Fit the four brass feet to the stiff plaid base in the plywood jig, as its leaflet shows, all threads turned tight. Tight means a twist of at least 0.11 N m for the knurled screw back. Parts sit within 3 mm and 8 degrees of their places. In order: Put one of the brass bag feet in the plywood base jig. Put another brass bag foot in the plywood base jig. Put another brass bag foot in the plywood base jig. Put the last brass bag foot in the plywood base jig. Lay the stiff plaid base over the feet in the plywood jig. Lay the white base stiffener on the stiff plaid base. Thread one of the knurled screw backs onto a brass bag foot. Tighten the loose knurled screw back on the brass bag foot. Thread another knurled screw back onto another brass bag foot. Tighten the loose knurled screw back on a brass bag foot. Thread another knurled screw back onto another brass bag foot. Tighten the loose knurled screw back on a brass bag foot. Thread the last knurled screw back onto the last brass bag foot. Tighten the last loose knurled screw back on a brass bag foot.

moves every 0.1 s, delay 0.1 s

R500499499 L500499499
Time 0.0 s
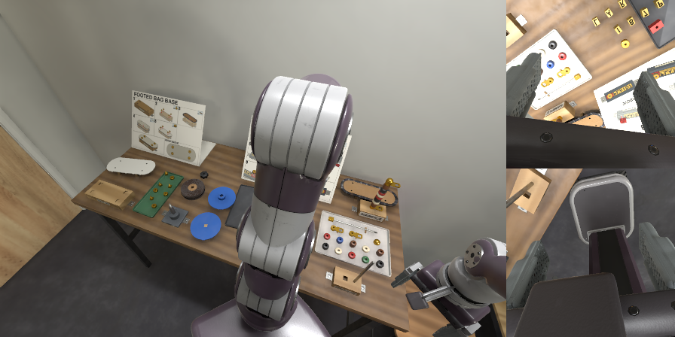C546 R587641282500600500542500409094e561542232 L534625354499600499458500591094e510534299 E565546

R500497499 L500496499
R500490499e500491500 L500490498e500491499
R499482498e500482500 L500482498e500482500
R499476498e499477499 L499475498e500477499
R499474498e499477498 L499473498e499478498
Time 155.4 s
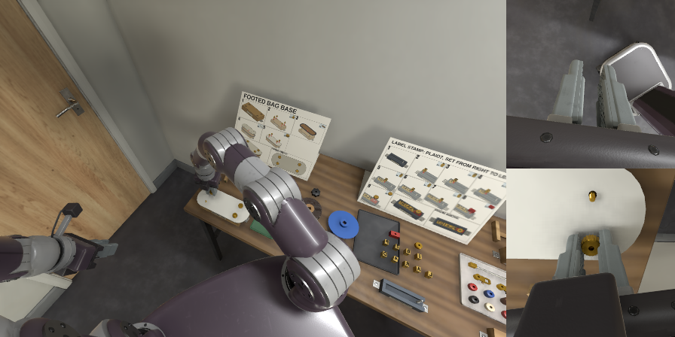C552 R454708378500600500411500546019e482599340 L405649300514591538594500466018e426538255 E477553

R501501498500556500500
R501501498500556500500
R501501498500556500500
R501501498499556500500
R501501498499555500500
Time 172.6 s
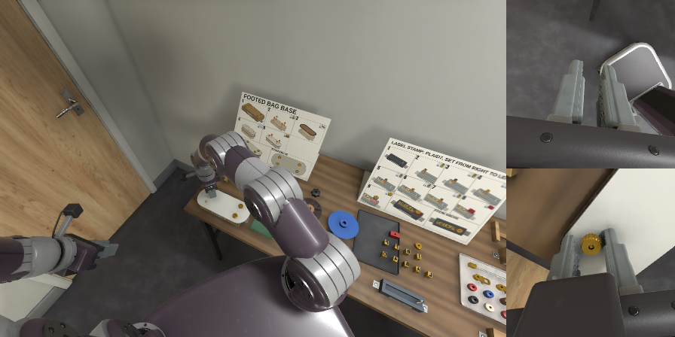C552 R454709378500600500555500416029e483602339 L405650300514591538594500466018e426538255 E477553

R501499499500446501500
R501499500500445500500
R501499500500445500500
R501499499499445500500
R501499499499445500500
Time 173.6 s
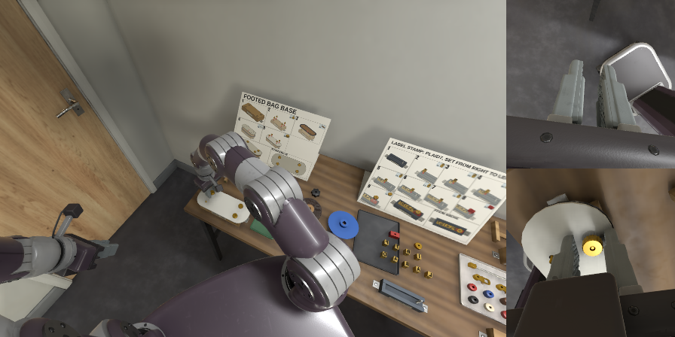C552 R454709378500600500548500588029e483602339 L405650300514591538594500466018e426538255 E477553

R501499499500446500500
R501499499500445500500
R501499499500445500500
R501499500500445500500
R501499500500445500500
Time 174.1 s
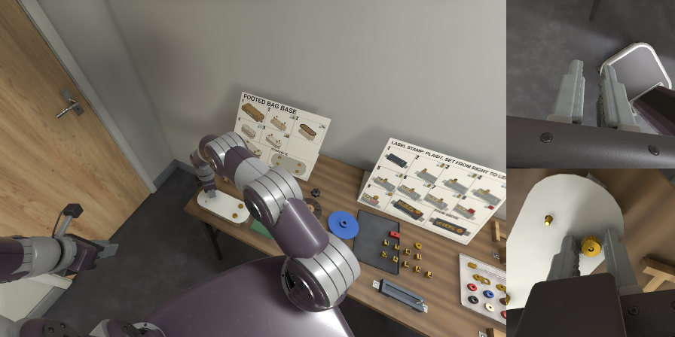C552 R454709378501600500450500587029e483602339 L405650300514591538594500466018e426538255 E477553

R501499499499446501500
R501499499499446501500
R501499500500445500500
R501499500500445500500
R501499499500449501500
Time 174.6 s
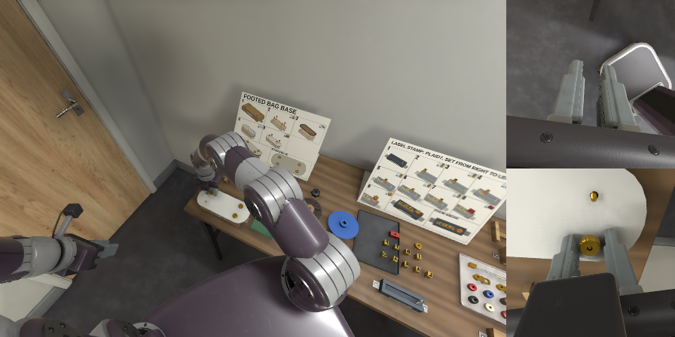C552 R454709378501600500400501502029e483602339 L405650300514591538594500466018e425538255 E477553

R501499499500469501500
R501499499500489500500
hold
hold
R501499500500523500485
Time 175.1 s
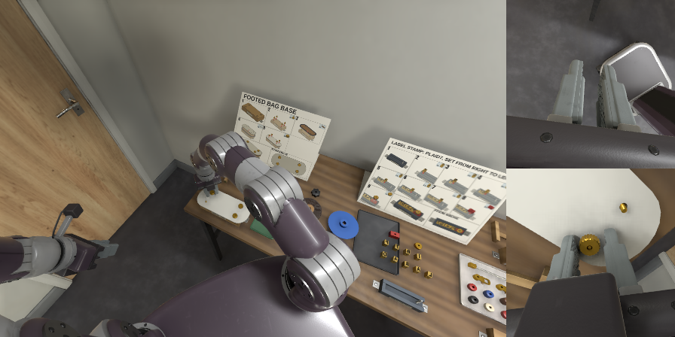C552 R454709378500600500407500464029e483602339 L405650300514591538594500466018e426538255 E477553

R501499500501546500500
R501499499501555500500
R501499499500555500500
R501499499500554500500
R501499499500555500500
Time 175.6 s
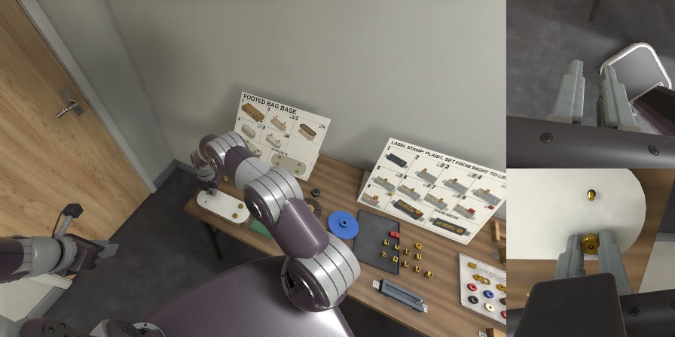C552 R454709378500600500411500546019e483602339 L405650300514591538594500466018e425538255 E477553

R501499499500555500500
R501499499500555500500
R501499499500554500500
R501499499500554500500
R500499499500555500500
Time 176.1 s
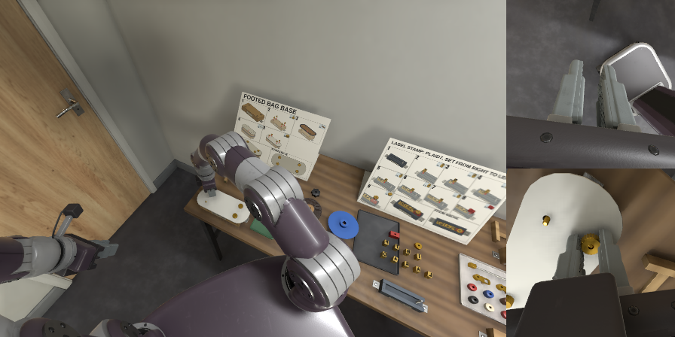C552 R455709378500600500493500600019e483602339 L405650300514591538594500466018e425538255 E477553

R500499499500555500500
R500499499500555500500
R500499499500555500500
R501500499500554501500
R501500499501554501500
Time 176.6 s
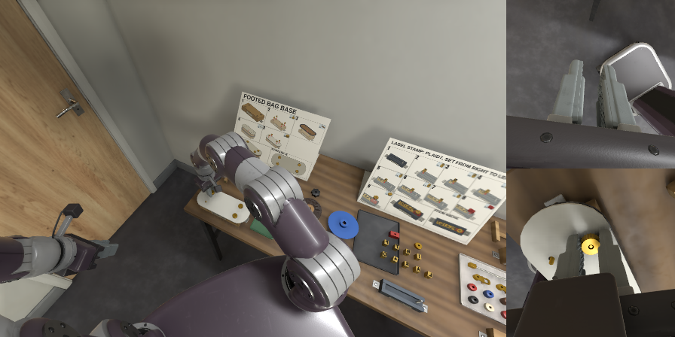C552 R455709378501600499582500557019e483602339 L405650300514591538594500466018e425538255 E477553

R500499499500555500500
R500499499500555500500
R500500500500555500500
R500499499501555500500
R500499499501554500500
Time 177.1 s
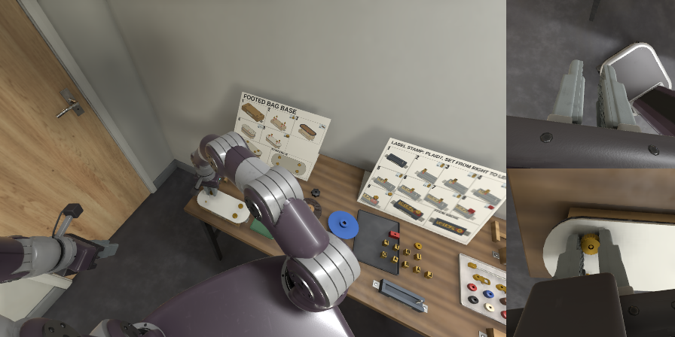C552 R455709378500600499591499459019e483602339 L405650300514591538594500466018e425538255 E477553

R500500500501554501500
R501500500500555501500
R501499499500555500500
R500500499501554500500
R500500499501554500500
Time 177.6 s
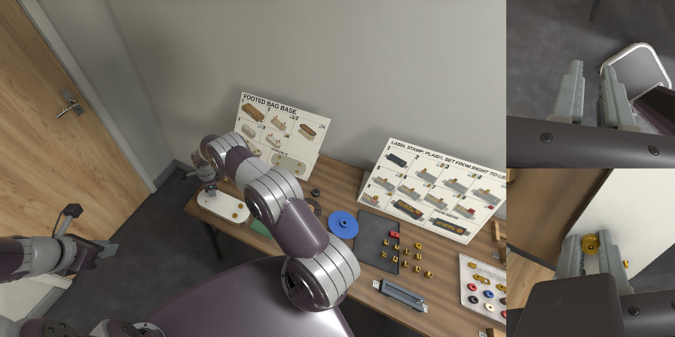C552 R455709378500600500512500401019e483602339 L405650300514591538594500466018e425538255 E477553

R501500499500555500500
R501500499500551500500
R500500499500532500500
R500500499500512500500
hold
